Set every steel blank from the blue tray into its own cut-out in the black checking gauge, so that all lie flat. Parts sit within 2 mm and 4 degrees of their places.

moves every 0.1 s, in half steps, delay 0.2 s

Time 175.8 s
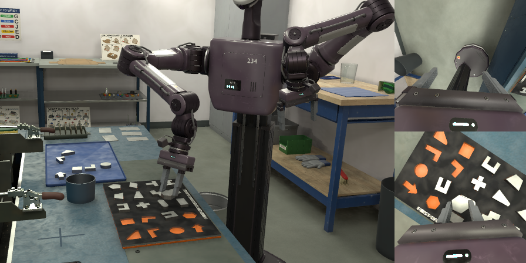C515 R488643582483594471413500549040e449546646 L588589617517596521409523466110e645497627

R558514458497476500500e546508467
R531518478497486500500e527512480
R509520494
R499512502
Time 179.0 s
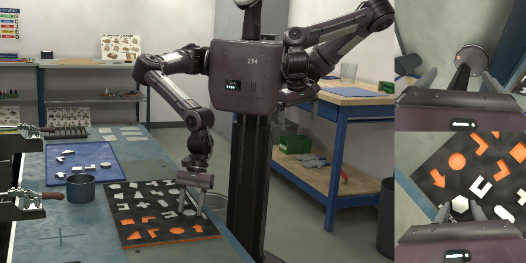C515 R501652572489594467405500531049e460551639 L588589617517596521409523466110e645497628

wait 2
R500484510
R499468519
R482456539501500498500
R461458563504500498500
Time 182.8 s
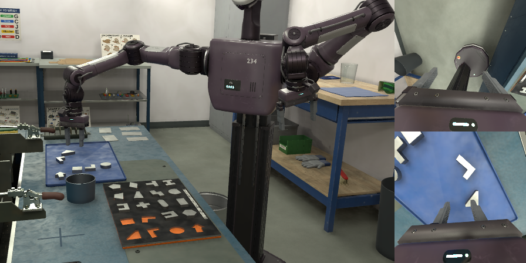C515 R374645711501600498402501521050e434547744 L587589617517596521409523466110e644497627

R496516505
R500502503
hold
hold
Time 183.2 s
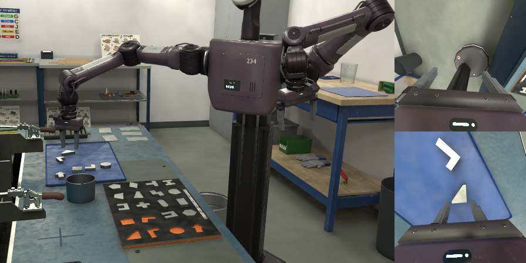C515 R370649715501600500402501521050e432548741 L587589617517596521409523466110e644497627

hold
hold
R506498499
R507498498
hold
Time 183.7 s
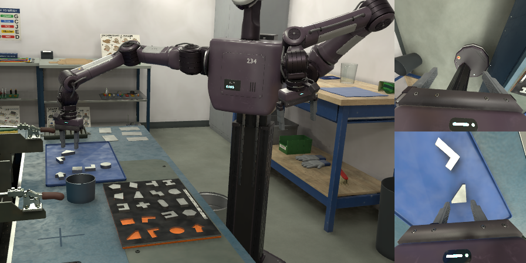C515 R370649715500600500402500521050e432548741 L587589617517596521409523466110e644497627

hold
hold
R503508500
R506516499
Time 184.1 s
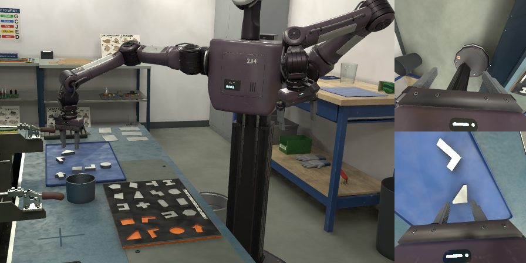C515 R370649715500600500402500521050e432548741 L587589617517596521409523466110e644497627

R504518501
R502514501499500502460
R502508501499500502460
R503502500500500500460
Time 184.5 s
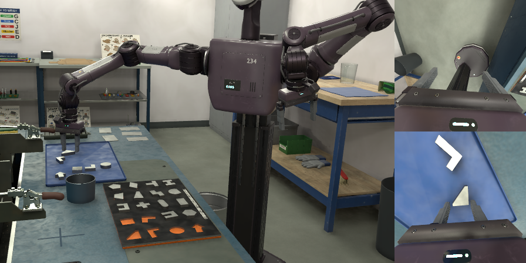C515 R371653715500600500402500521050e432548740 L587589617517596521409523466110e644497627

hold
R502498501500500500460
R502498501500500500490
R502498501500500500490
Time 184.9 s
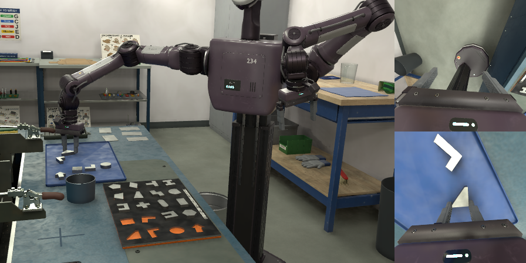C515 R371654715500600500402500521040e431548740 L587589617517596521409523466110e644497627

R502498501500500500490
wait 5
R503484502
R506468502
R518450506e519500531
R536442512
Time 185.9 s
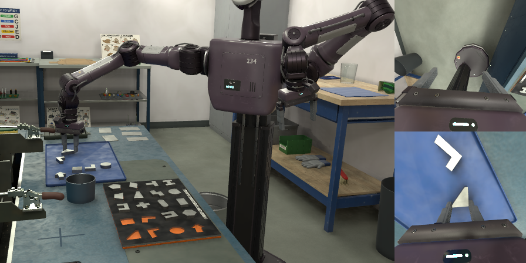C515 R371651715500600500402500521040e432548741 L587589617517596521409523466110e644497627

R565460520
R586486528500500500500e554478564
R589498528e555478557
R580498523
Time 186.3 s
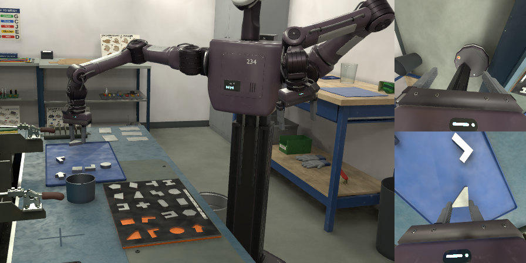C515 R384643719500600500402500521040e442545755 L587589617517596521409523466110e644497628

R559498518
R539498511
R520498507
hold
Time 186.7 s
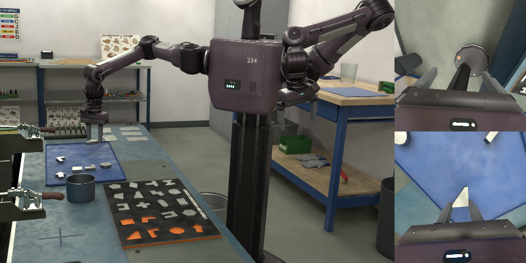C515 R396643723500600500402500521040e450543762 L588589617517596521409523466110e644497627

hold
hold
B501501500
B506505500
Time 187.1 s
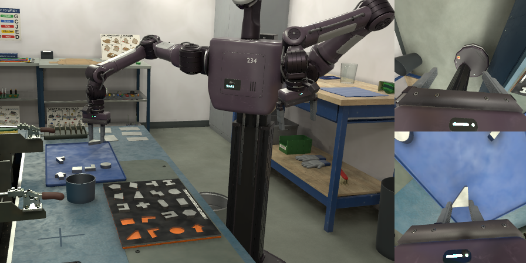C515 R397643724500600500402500521040e451542763 L587589617517596521409523466110e644496627

B516514499
R504496495 B528523498
B537530497
B542535497
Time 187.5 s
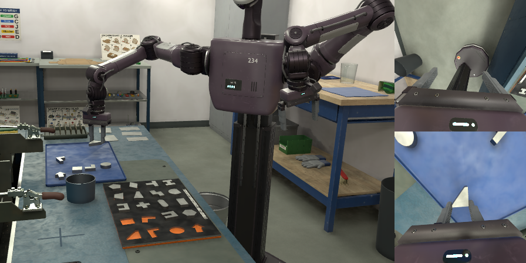C515 R400643717500600499402501521040e455542755 L590588610517597520409523466110e647497619

B544537497
B542536497
B537531498
B529524498
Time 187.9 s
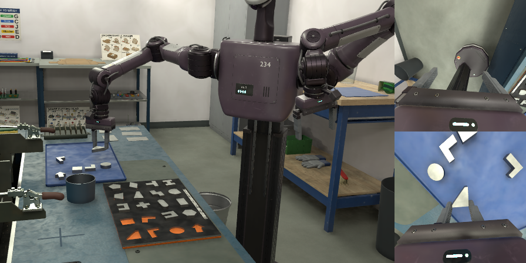C515 R408643693500600500402500522040e463542733 L597589584517596521408523467110e654497594

B518515499
B507507499
hold
hold
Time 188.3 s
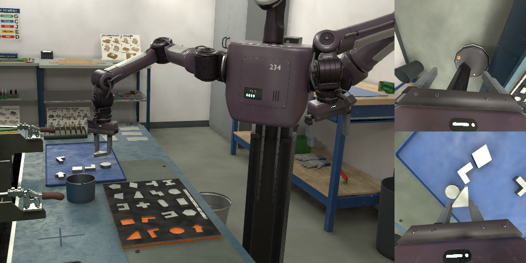C515 R412643683500600500403500522040e467542722 L601589573517596521408523468110e658497583

hold
hold
hold
hold
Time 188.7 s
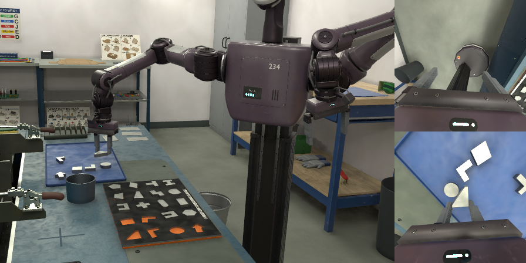C515 R412643684500600500403500523040e467542722 L600589575517596520408523468110e657496583

hold
hold
hold
R506498485
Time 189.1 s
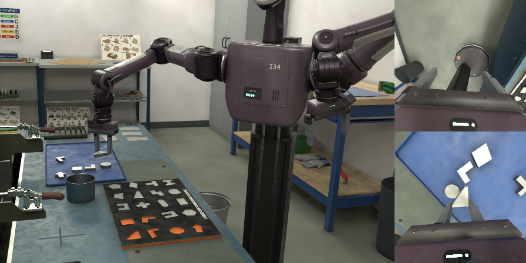C515 R412643684500600500403500523040e467542722 L600589574517596520408523468110e657497583

R512496467500502500500
R519496450500512500500
R523498438500524500500
R524498433500532500500
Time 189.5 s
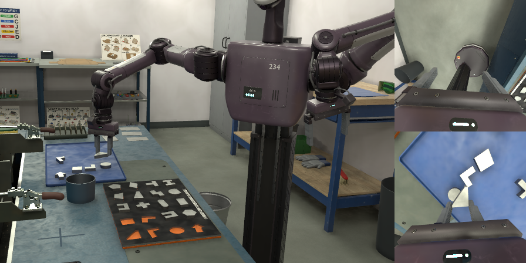C515 R414643677500600500404500527040e465543721 L600589574517596520408523468110e657497583

R525496429500536500500e476520482
R525496429499536502500
R526498427499536502500
R527498428500536500500
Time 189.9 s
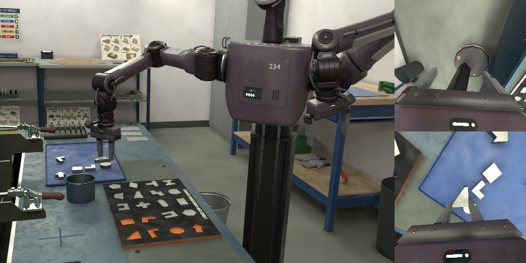C515 R419643662500600500414500551040e460546717 L600589574517596520408523468110e657496583

R526498427498536499500
R526498427498538499500
R525496429500538500500
R525496429500536500500
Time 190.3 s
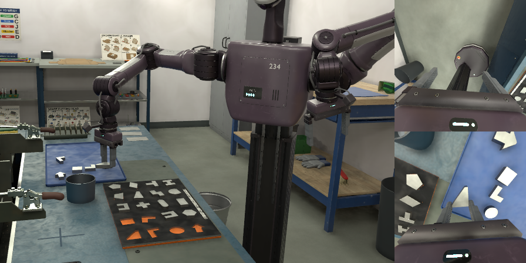C515 R424643648500600500429500570040e455547711 L600589574517596520408523468110e657496583

R526496427500536500500
R527498428499536502500
R525498429499536502500
R525498429500538500500
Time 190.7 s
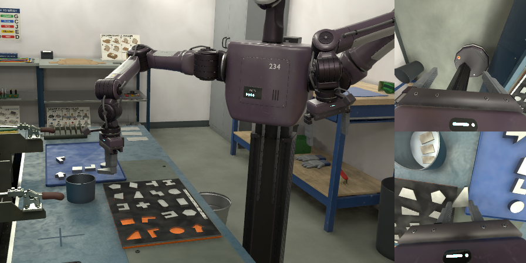C515 R430643631500600500451500587040e447548700 L600589574517596520408523468110e657496583

R526496427500538500500
R527496428500536500500
R526496430500536500500
R525496429499538502500
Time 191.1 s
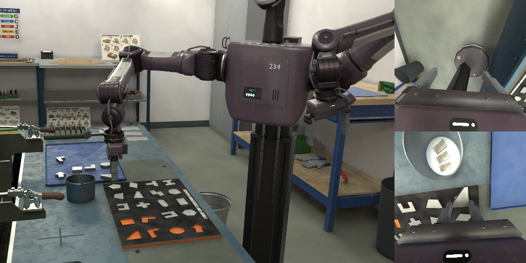C515 R435643615500600500478500597040e441549686 L600589574517596520408523468110e657496583

R525498429499538502500
R526498427500536500500e489496423
R525496429500536500500
R523494428499536502500
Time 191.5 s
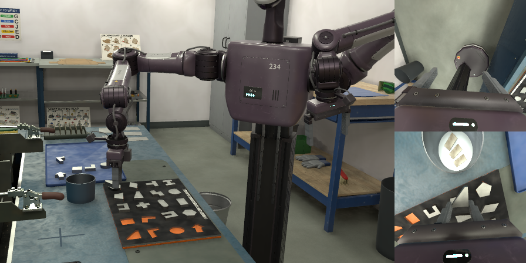C515 R441643597500600500509500600040e437549666 L600589574517596520408523468110e658496583

R526498430499536502500
R526498430500538500500
R526496427500538500500
R525496429500536500500
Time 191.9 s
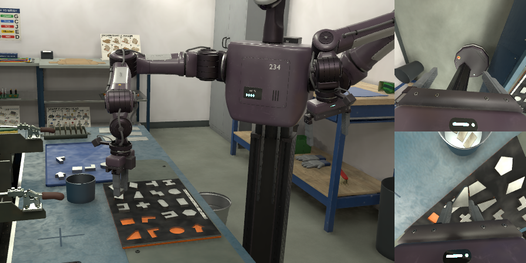C515 R447643581500600500537500593040e438550650 L601589574517596520408523468110e658497583

R526498430499536502500e521496421
R525498429499536502500e527486423
R525496429498536499500e531488424 Le496498495
R525496429498536499500e534492426
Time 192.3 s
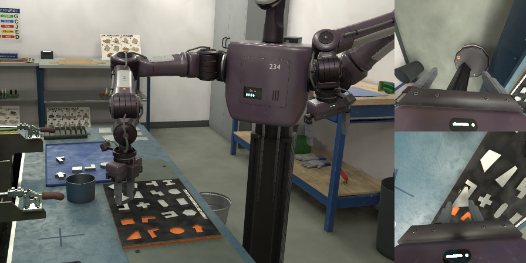C515 R452643565500600500561500579040e442549634 L601589574517596520408523468110e658496583

R525496429499536502500e540498428
R525498429499536502500
R525502432500536500500e552508429
R524502433500536500500e559504429
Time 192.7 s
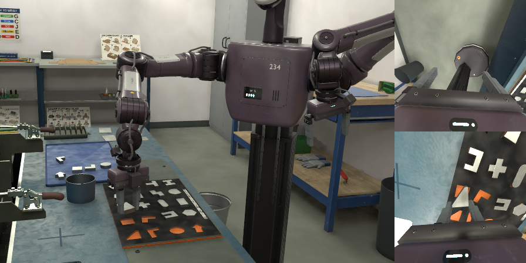C515 R458643549500600500581500559040e451549618 L601589574517596520408523468110e658497584

R520506438499532502500e560512435
R517510450499526502500e556518444
R514512463500522500500
R507516480
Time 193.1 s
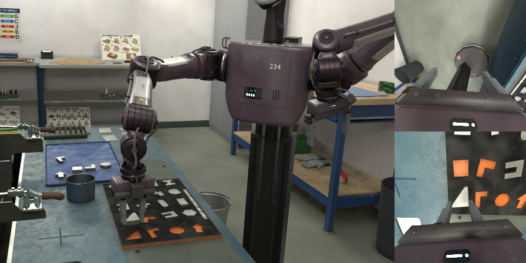C515 R462645535500600500593500537040e463551605 L601589574517596520408523468110e658496583

R504518495499504502500
R500510503
hold
hold
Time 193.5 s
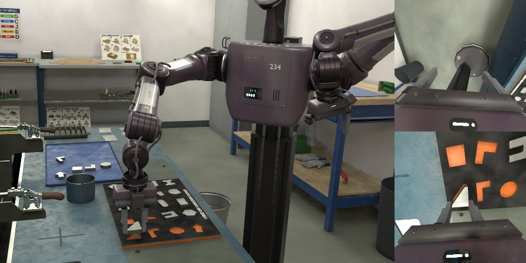C515 R464649532499600500595501532040e467553602 L601589574517596520408523468110e658497583

hold
R500498503
hold
R500498503501500498500
hold
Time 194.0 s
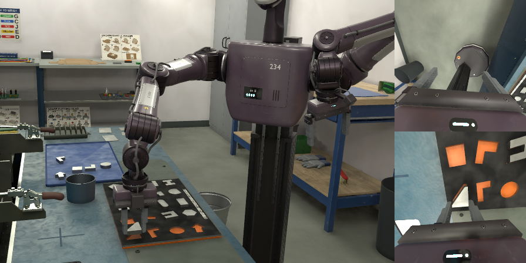C515 R463649532499600500595501532040e467554602 L601589574517596520408523468110e658497583

hold
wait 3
R500496507
R499496509
hold
